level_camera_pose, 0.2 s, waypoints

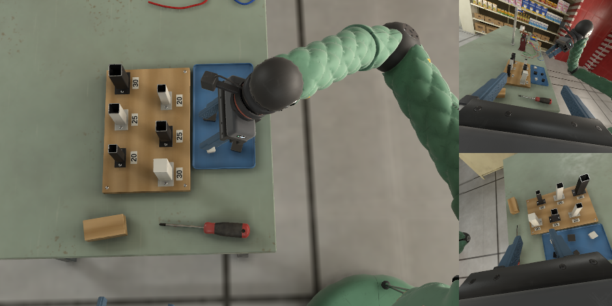R -77 1045 337, -61 79 -11, -5 11 99, 55. L -189 1000 5, 12 23 96, 99 -8 -10, 110. Camera 2086, -3 96 27, 100 3 0
R481761334439579489495511599055 L453750251512523596599492490110

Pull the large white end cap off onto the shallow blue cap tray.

R470766330445583492496506600052
